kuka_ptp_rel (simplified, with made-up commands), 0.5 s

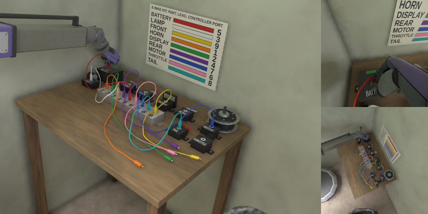R joints -22 80 322 -1 -40 58, 903 374 95, 6 55 -83, 91 -36 -18, 0, tips 8 41 120, 16 61 122, 7 32 70, -8 29 64, -17 31 56. Torso joints 697. Base. Camera 103 -859 663, 61 63 -48, 75 -66 9

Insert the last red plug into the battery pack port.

PTP_REL {A1 0.01, A2 -0.58, A3 1.8, A4 -0.02, A5 0.54, A6 0.00}
